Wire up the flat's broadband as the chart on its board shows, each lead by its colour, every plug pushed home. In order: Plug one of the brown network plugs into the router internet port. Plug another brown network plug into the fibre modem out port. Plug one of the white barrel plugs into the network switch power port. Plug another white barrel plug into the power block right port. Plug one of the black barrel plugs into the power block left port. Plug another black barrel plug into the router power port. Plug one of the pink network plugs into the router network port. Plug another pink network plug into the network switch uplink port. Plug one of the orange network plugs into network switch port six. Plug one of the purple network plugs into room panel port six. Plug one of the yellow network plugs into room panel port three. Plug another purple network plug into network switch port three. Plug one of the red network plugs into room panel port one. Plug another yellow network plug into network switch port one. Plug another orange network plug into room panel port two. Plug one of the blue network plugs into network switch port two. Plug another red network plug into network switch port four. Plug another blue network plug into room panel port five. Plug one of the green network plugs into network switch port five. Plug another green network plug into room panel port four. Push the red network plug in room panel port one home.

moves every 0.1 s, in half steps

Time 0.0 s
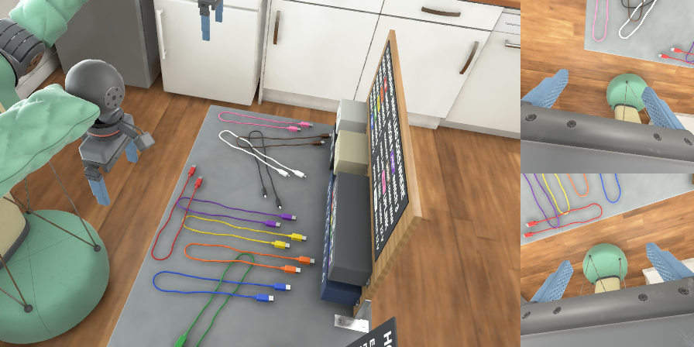C547 R440649385500600500477500403110e363611287 L476637526500600500477500403110e397604622

R497498499 L497496499500500500460
L512508493499498498460
L538524486499494494460
L561540478499490489460
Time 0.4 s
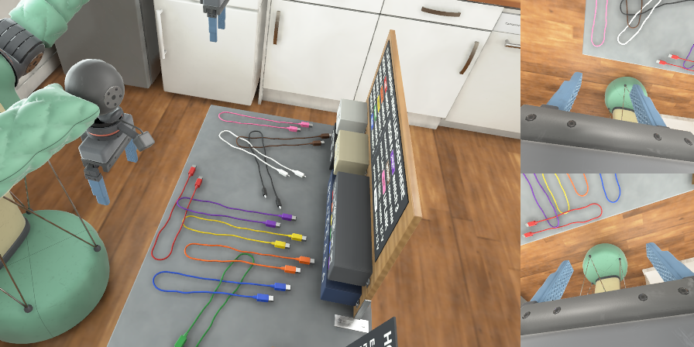C547 R440648385500600500477500403110e363611287 L479640524501600499479500402072e399604621

L574548473498488488460e543490465
L579554470498488488468e547490461
L579552470498488488500e549492457
L580556472499488487500e558514461
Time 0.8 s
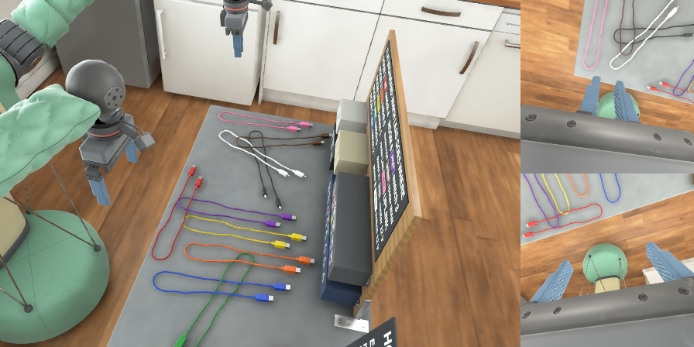C547 R440649385500600500477500403110e363611287 L498652518510599499488500401022e407603615

L582554471499488485500e562528464
L582556471499488485500e561520457
L582554471499488487500
L582552471499488487500
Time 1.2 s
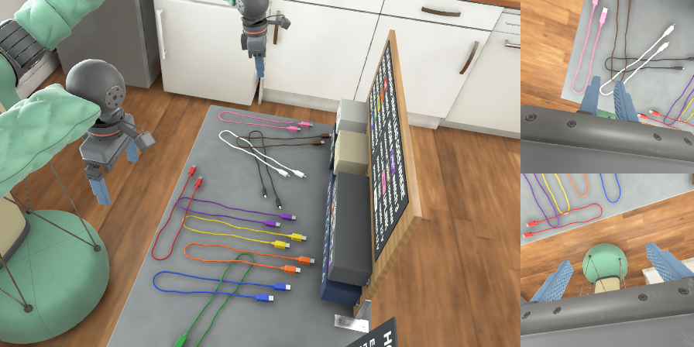C547 R440649385500600500477500403110e363611287 L515664513519598500497500400022e417606607

L580552472499488485500
L579552473499488485500
L580552472501488486500e562534447
L581552469501488486500e564534442
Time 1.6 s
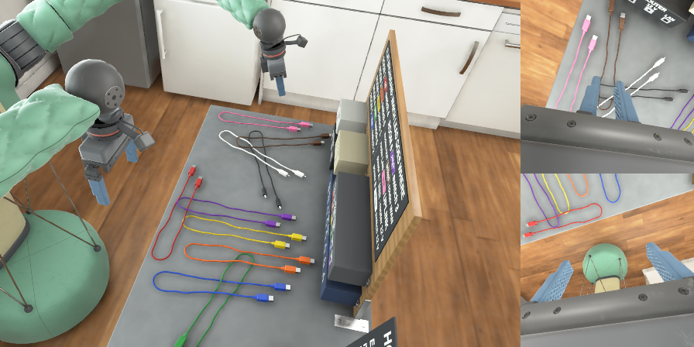C547 R440649385500600500477500403110e363611287 L532676507528596502505500400022e427610599

L580554472501488486500e561528437
L580554472501488486500e557522434
L579556473501488486500e557524430
L566556480502488487500e549526439
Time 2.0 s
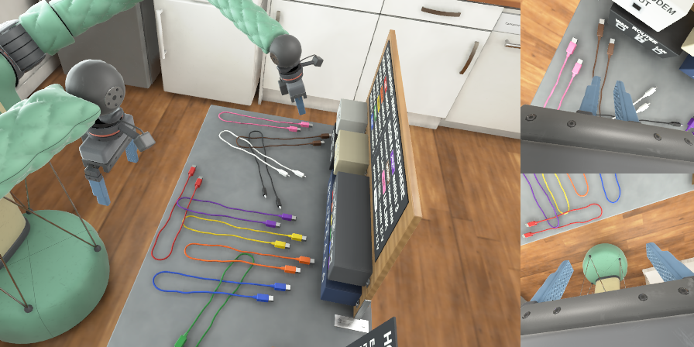C547 R440649385500600500477500403110e363611287 L549688502536593505514500401022e438614588

L550558491500490488500e540530453
R497496499 L527540499500494491500
L510518501
L500500500
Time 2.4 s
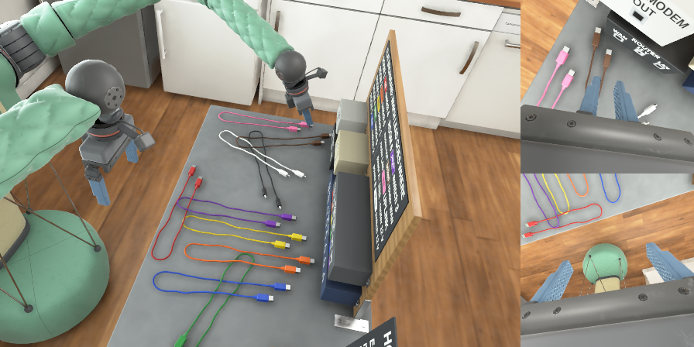C547 R440649385500600500477500403110e363611287 L554696501540591507518500402022e442618583

hold
hold
hold
hold
L497494499
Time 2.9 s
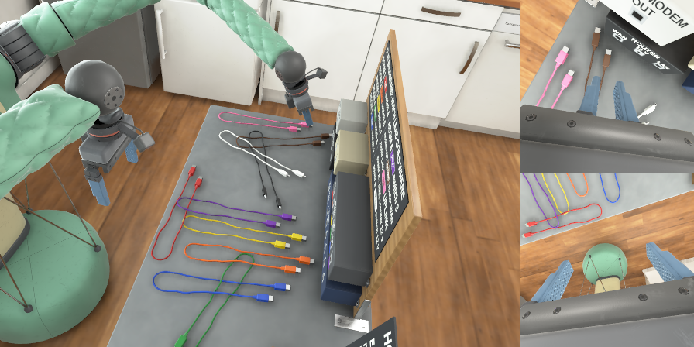C547 R440649385500600500477500403110e363611287 L554696501540591507518500402022e442618583

L497492499
hold
hold
hold
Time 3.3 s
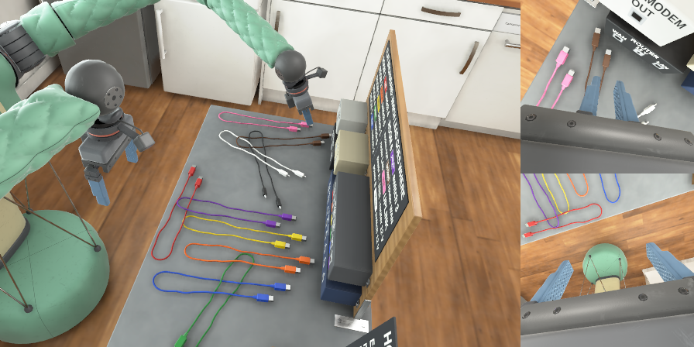C547 R440649385500600500477500403110e363611287 L554695501540591507518500402022e442618583

L506514503
L516534507
L523554508e526532472
L528562505e528536468
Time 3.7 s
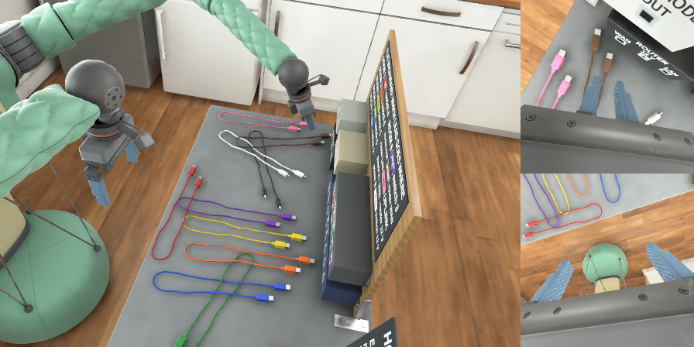C547 R440649385500600500477500403110e363611287 L557702502540591507518500402022e444621582

L528564505502502499500e530540467
L526564506e528542468
L523554505e525540470
L518544504e523536471
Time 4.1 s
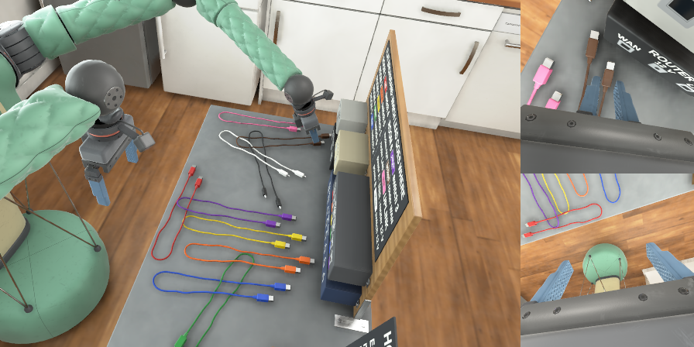C547 R440649385500600500477500403110e363611287 L564717504540591507517500401022e448628578

L513530502e519530476
L507518501e515522478
L503508501e513516482
hold
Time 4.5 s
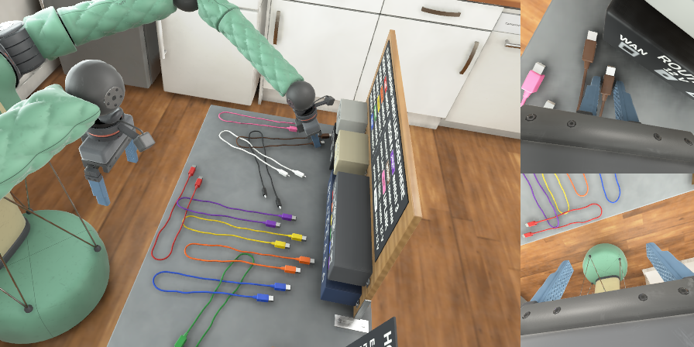C547 R440649385500600500477500403110e363611287 L566721504540591507517500401022e449630576

hold
L497496499500500500478
hold
hold
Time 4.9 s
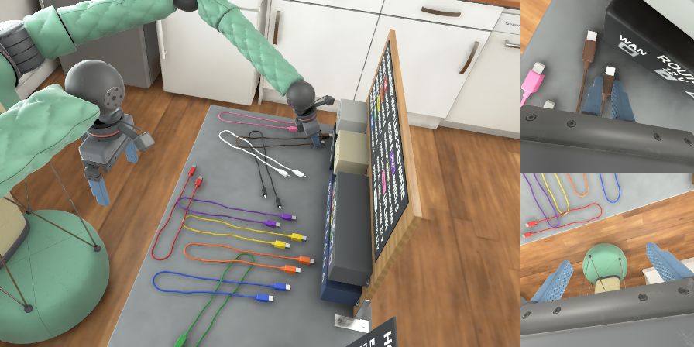C547 R440649385500600500477500403110e363611287 L566721504540591507517500401014e449630576

hold
L498492501
L498476501500502500500
L498460501500504500500
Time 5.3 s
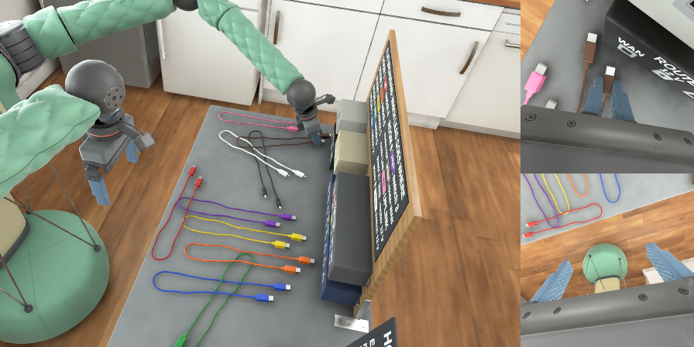C547 R440649385500600500477500403110e363611287 L566720504540591507516500401014e449630576

L498458501500514500500
L497470499500526500500
L498478501500532500500e498512508
L499480503500532500500e498510505
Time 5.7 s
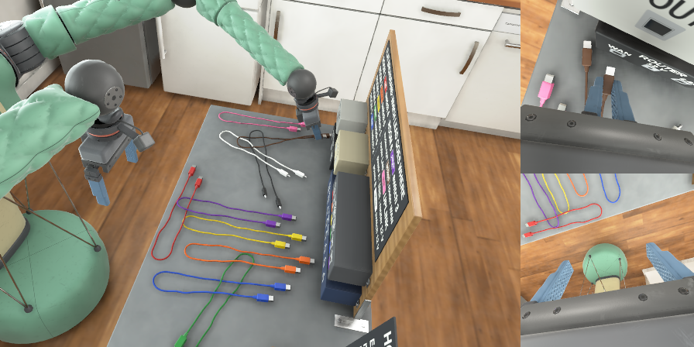C547 R440649385500600500477500403110e363611287 L566713504540591500498500400014e447629580

L502474504499530498500e500510504
L504474503500526500500e503514501
L512490500500516500500e511518487
L515510499e520520473
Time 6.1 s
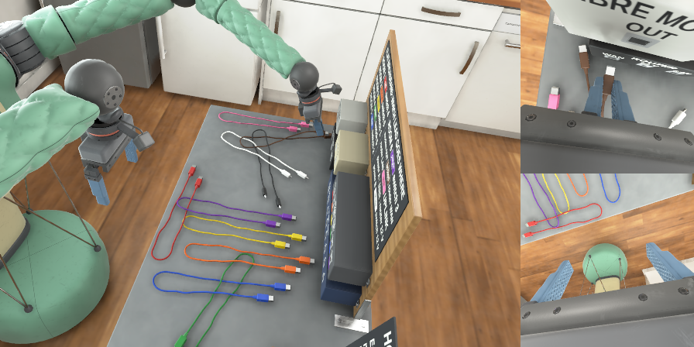C547 R440648385500600500477500403110e363611287 L568711505540591493483500401014e446630582

L512512498
L504502498
hold
hold
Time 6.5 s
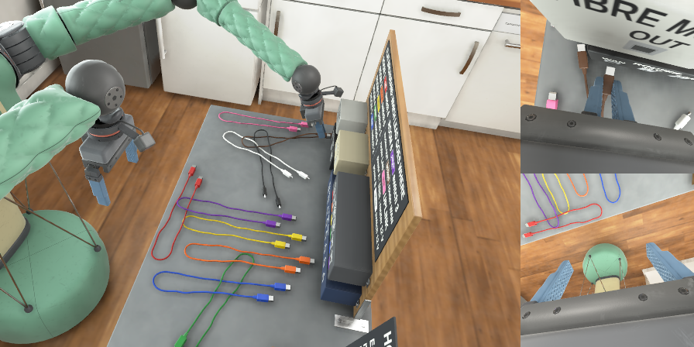C547 R440649385500600500477500403110e363611287 L569712504540591493483500401014e446631581

hold
hold
L502496499
L504496498499500498500
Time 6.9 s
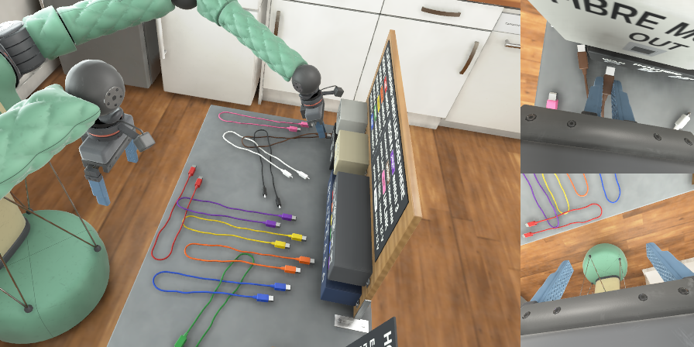C547 R440649385500600500477500403110e363611287 L569712504540591493483500401014e447631581

L505494497
L508494498
L510494497
L511496499
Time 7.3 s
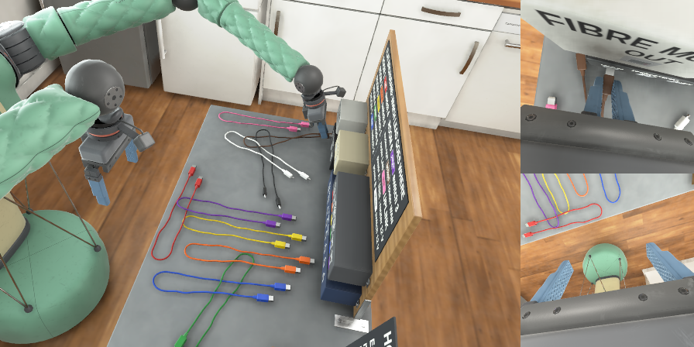C547 R440649385500600500477500403110e363611287 L571712504540591493483500401014e447631580

L511496499
L511496499
L512496498
L514496497
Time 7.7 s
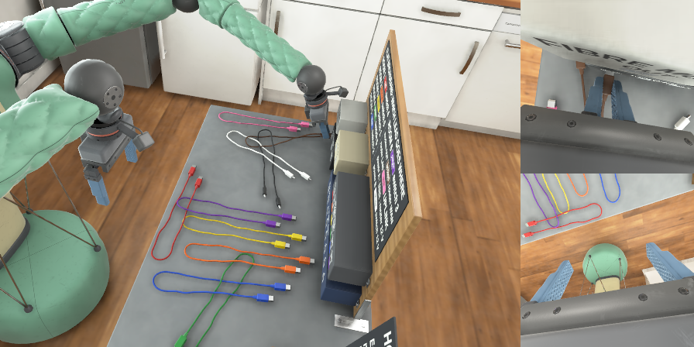C547 R440648385500600500477500403110e363611287 L572712504539592493483500401014e448632578

L519496497
L520496496
L519496497
hold
hold
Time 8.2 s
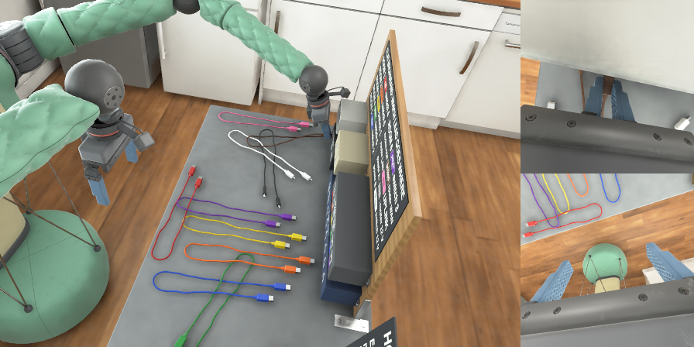C547 R440649385500600500477500403110e363611287 L573712504539592493483500401014e449633576

L506496499
L500496500499500494510
L498496501498500496508
hold
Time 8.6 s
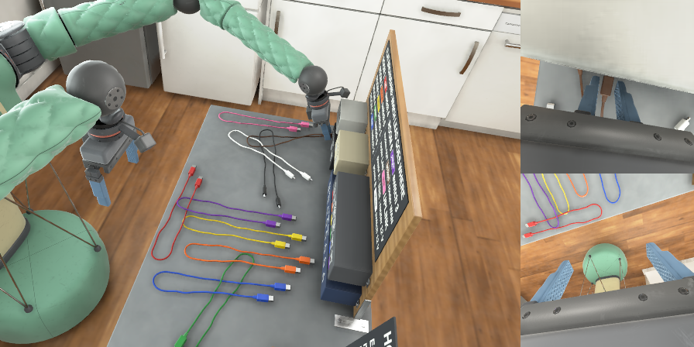C547 R440649385500600500477500403110e363611287 L574712503540592493483499401024e449633577

L497494499
L496488500501500497500
L486474503e502492495
L475460509500496500492e494486506
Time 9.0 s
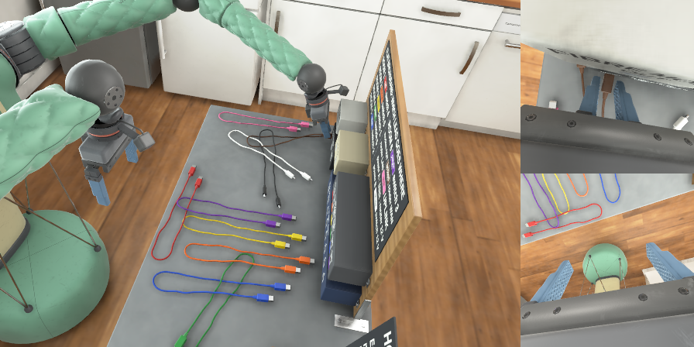C547 R440649385500600500477500403110e363611287 L572710504541591493483500401015e448631579

L465462531500492500500e485486522
L462482551500488500500e482494530
L477516549501484502500
L499546535501484502500
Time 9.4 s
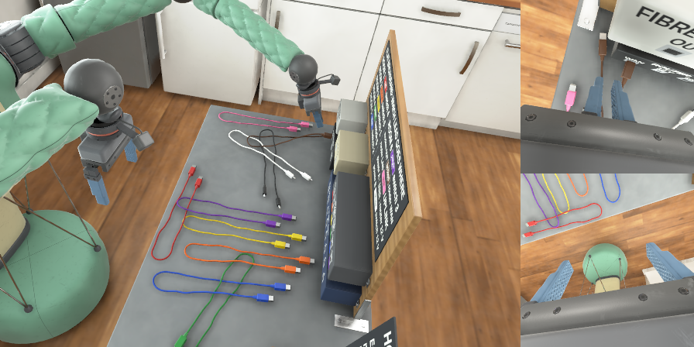C547 R440648385500600500477500403110e363611287 L567709513541591497493500400014e443628586

L516562512501490502500
L523558504500494500500
L517540498e525526466
L510524501
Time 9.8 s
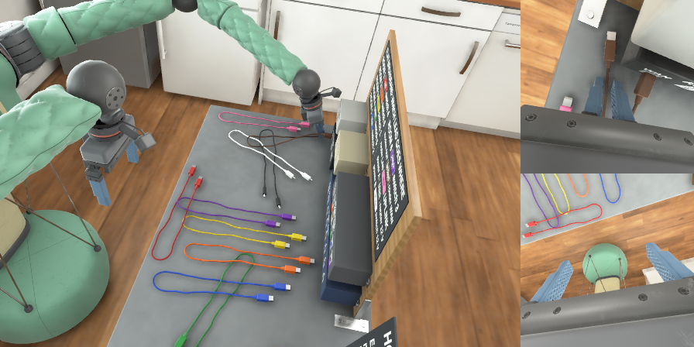C547 R440649385500600500477500403110e363611287 L571721514540592498497500400014e446634583

L504506498
hold
L499496498
L498496501502500499486
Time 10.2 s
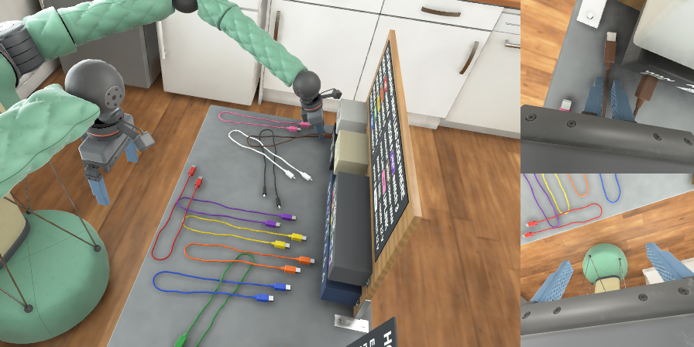C547 R440649385500600500477500403110e363611287 L572721514540591498497500400014e447634582

hold
hold
hold
L495496498
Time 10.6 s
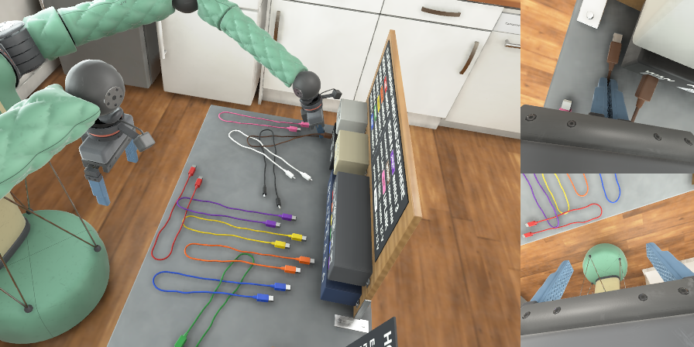C547 R440649385500600500477500403110e363611287 L572721514541591499497500400003e447634582

L479494500
L464492501
L453492505
L448494506
